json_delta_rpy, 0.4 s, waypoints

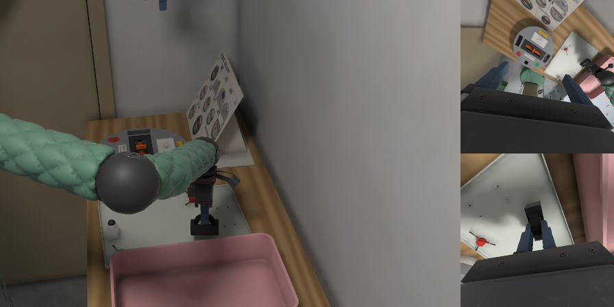R 713 -367 863, 0 0 -100, -51 -86 0, 17. L 795 84 1348, 0 0 -100, 0 -100 0, 110. Camera 50 -1668 1921, 43 75 -50, 87 -50 0

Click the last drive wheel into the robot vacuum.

{"right": {"position": {"x": 11.7, "y": 143.1, "z": 41.5}, "rotation": {"roll": 0.1, "pitch": 0.0, "yaw": 2.7}, "grip": 0.00}, "left": {"position": {"x": 0.9, "y": 0.3, "z": -0.6}}}
